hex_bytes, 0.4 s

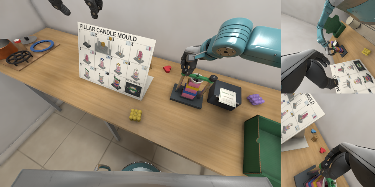R 198 344 374, 0 100 0, -8 0 100, 26, tips 15 24 124, 21 68 125, 4 63 125. L -141 102 310, 4 89 46, -99 0 10, 54, tips 15 -12 124, 21 -81 125, 4 -82 125. Base. Head 2 54. Camera 521, 0 81 58, 100 0 0

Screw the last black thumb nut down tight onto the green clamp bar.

80D7FE7FF7FE800A01EDE8158E37B77F776A7CD8087A97D780080080080080080070F800800800800800800800800800800800800800800
